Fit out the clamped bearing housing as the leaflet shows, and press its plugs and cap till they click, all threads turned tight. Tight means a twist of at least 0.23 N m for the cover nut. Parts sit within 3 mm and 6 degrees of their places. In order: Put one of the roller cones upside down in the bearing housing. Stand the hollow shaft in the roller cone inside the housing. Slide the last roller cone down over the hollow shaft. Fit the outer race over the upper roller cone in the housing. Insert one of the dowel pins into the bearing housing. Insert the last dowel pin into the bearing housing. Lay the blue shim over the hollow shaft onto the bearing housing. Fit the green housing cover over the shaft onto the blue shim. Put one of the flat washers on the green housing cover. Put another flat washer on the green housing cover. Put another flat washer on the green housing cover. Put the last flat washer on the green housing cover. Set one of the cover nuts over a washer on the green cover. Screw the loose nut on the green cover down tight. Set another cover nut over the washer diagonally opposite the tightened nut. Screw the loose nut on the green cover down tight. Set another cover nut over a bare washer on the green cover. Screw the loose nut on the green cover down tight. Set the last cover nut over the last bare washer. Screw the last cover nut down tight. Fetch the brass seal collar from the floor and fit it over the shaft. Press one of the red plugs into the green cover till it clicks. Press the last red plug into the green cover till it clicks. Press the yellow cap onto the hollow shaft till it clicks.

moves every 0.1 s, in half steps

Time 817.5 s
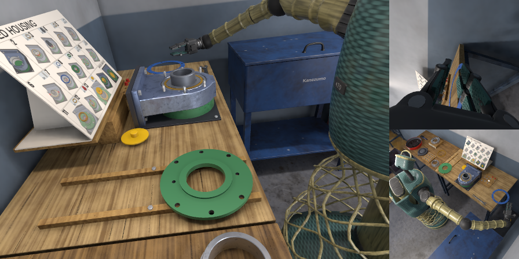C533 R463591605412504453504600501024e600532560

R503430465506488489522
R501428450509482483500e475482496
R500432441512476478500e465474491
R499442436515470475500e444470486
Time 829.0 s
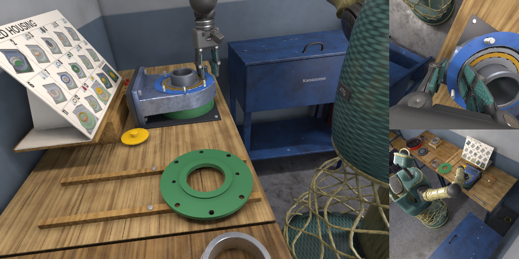C533 R506572454501600500404501472040e582454524

hold
hold
R501478499e512502508
R500458497
R501444486
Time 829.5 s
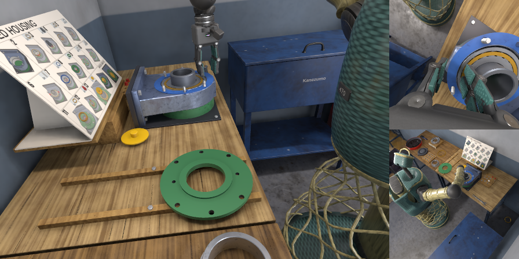C533 R506569454501600500404501472041e585454525

R499446469500496500540e508480485
R494454446500478500540e487484480
R490470427500462500540e462488470
R489490405500450500525e437488455
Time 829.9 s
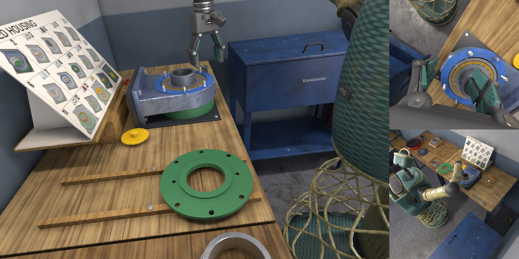C533 R505558443500600500409500458082e582450520

R487506385500444500500e415488440
R487522376500446500500e404492431
R487534376499450499500e399500425
R488544378497452500500e399508419
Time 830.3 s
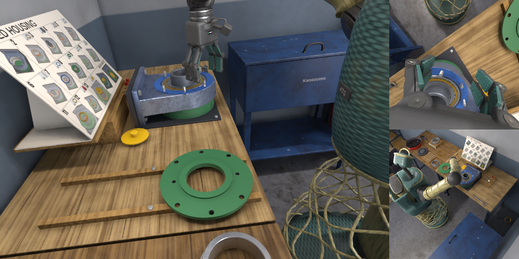C533 R503562418501600501433501426089e562447505

R487548379499452501500e399514416
R487550379499454501500e402520414
R488554381497454500500e405528411
R487556385497452500500e410534411
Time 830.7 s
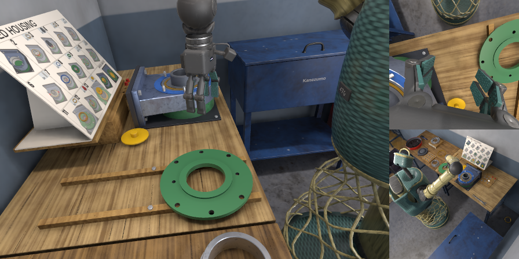C533 R500572392500600501463501407089e541451485

R488554389497448500500e416540414
R490548400499448501500e428542425
R491542416499454501500e440542438
R493530436499466501500
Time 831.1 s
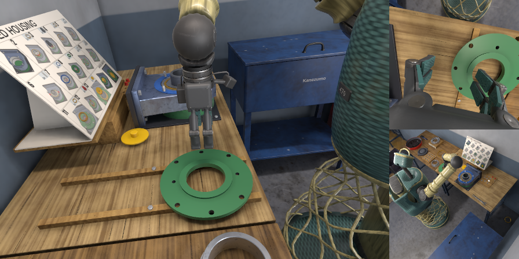C533 R498583370500600501499501400089e525460467

R495520456497482500500
R498510477499492501500
R500502494499498501500
hold
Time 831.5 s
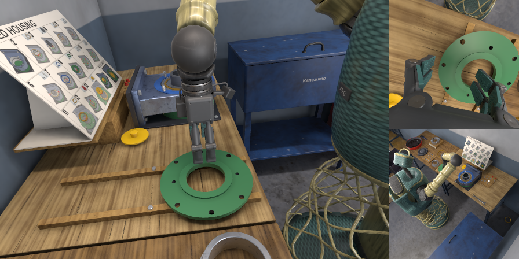C533 R497585364500600500508500400089e521462462

R499500501
hold
hold
hold
R499500501
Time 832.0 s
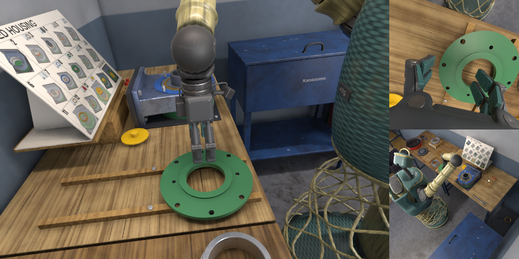C533 R497585364500600500508500400089e521462462

hold
hold
hold
R500512500
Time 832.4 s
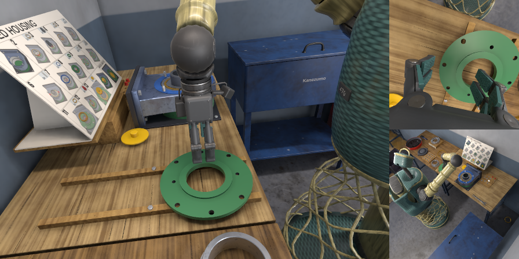C533 R497586365500600500508500400089e521462462

R499524501e490514498
R499534501e486518497
R499538501e485518492
R500536500e486514491
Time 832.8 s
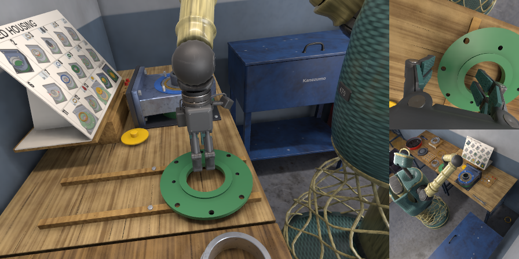C533 R497593365500600500508500400089e519465461

R500528500e489512491
R500514500
R500504500500500500460
R500498500500500500460
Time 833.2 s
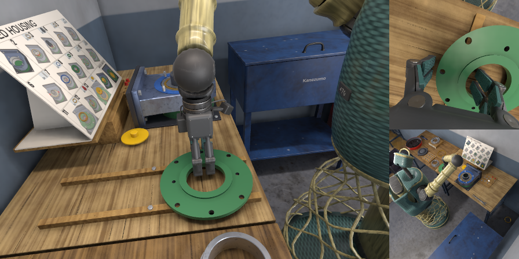C533 R497596365500600500508500400080e517467460

R501498499500500500460
R501500499500500500460
R501500499500500500490
R501500499500500500490
R501500499500500500490
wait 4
R499484501
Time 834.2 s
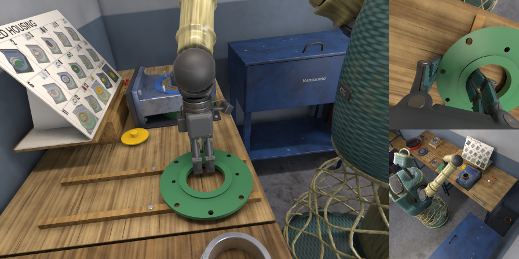C533 R497596365500600500508500400067e517467460

R498466507
R496438525e530478551
R495418545e544476587
R491414570490502501500e555478610
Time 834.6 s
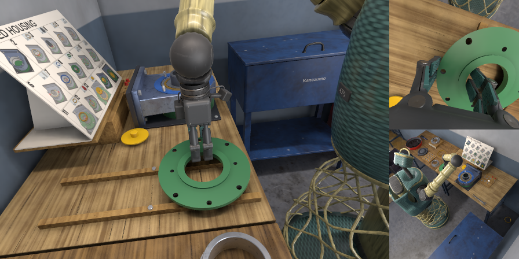C533 R496587371500600504509504400068e522462465

R489406583e563484622
R487416593490502501500
R486426597
R487442601e567510615
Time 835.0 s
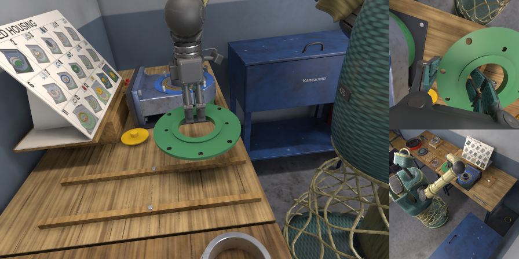C533 R494573388500600502509502400068e535458487

R486448603492502500500
R486452606
R487454607e571528604
R487460607
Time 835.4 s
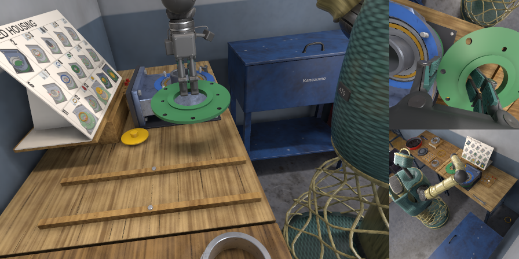C533 R490564413500600502509502400068e549461507

R484466610490502501500
R485470608e570542591
R487470610e568548586
R485476611
